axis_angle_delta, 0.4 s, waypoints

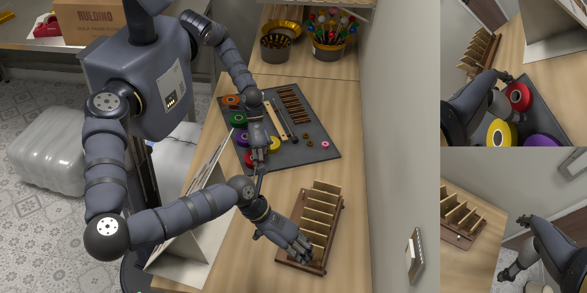R 539 -226 212, 0 0 -100, 100 5 0, 96, tips 15 -23 117, 21 117 118, 4 118 119, -12 118 115, -28 114 95. L 291 209 35, 0 0 -100, -58 81 0, 82, tips 15 2 124, 24 -95 125, 7 -96 125, -10 -41 66, -22 -39 59. Base. Camera 698 -834 1170, -33 64 -69, 90 43 -4

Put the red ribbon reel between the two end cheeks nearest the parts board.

right position: 0.1 0.0 -0.1; rotation: 0.26 0.53 -0.81 0.6; thumb: 0.0 0.0 0.0; index: 0.0 -0.1 0.0; middle: 0.0 0.0 0.0; little: -0.1 0.1 -0.1
left position: 0.0 0.0 -0.4; rotation: 0.41 -0.81 -0.41 0.1; gripper: 5.8; thumb: 0.0 -0.8 0.0; index: 0.0 0.9 0.0; middle: 0.0 0.9 0.0; ring: 0.0 0.0 0.0; little: 0.0 0.0 0.0
base: 0.0 0.0 0.0
